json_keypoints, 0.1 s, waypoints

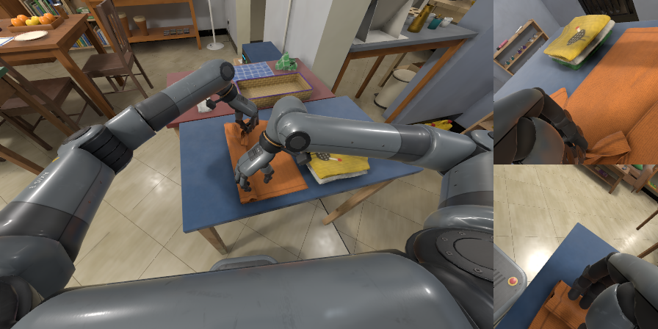R 358 -63 59, -5 -17 -98, -15 98 -16, 41, tips 16 18 123, 26 76 125, 6 75 125, -15 76 121. L 601 -55 54, 0 1 -100, 16 99 1, 0, tips 17 -46 121, 24 -54 124, 6 -57 124, -13 -51 121. Camera 122 -7 499, 57 -6 -82, -10 -99 0
{"right": {"points": [364.5, -42.2, 177.5, 362.8, -92.5, 64.3, 353.5, -33.0, 54.5], "thumb": [16.3, 18.1, 123.3], "index": [26.2, 75.7, 124.7], "middle": [5.6, 75.5, 124.6], "ring": [-15.2, 75.9, 121.1]}, "left": {"points": [601.0, -56.2, 174.0, 602.3, -44.7, 54.1, 599.1, -64.4, 53.8], "thumb": [16.8, -45.6, 120.9], "index": [24.1, -53.8, 123.8], "middle": [5.6, -56.6, 123.9], "ring": [-12.9, -51.0, 121.1]}}

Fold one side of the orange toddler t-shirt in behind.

{"right": {"points": [364.8, -44.2, 176.8, 362.8, -92.9, 62.9, 353.4, -33.0, 53.9], "thumb": [16.5, 18.4, 123.4], "index": [26.0, 74.8, 124.7], "ring": [-15.0, 75.3, 121.1]}, "left": {"points": [597.2, -80.2, 175.2, 601.5, -56.8, 57.1, 597.5, -76.2, 54.8], "thumb": [19.2, -56.2, 116.6], "index": [23.2, -45.3, 120.2], "middle": [5.6, -51.5, 121.7], "ring": [-13.0, -50.9, 121.2]}}
